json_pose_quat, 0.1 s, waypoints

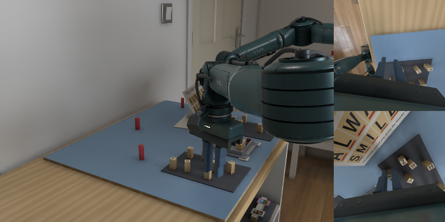R 525 -123 843, 0 0 -100, -41 -91 0, 13. L 393 274 879, 1 0 -100, 95 -31 1, 21. Base. Camera 152 860 1222, 50 -81 -31, -85 -52 -1
{"right": {"position": [0.525, -0.123, 0.843], "rotation": [0.000, -0.977, 0.212, -0.002], "gripper": 0.013}, "left": {"position": [0.393, 0.274, 0.879], "rotation": [0.002, 0.809, 0.587, 0.002], "gripper": 0.021}, "base": [0.000, 0.000, 0.000]}

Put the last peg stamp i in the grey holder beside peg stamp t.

{"right": {"position": [0.507, -0.081, 0.860], "rotation": [0.000, -0.899, 0.437, -0.002], "gripper": 0.000}, "left": {"rotation": [0.000, 0.812, 0.583, 0.003]}}
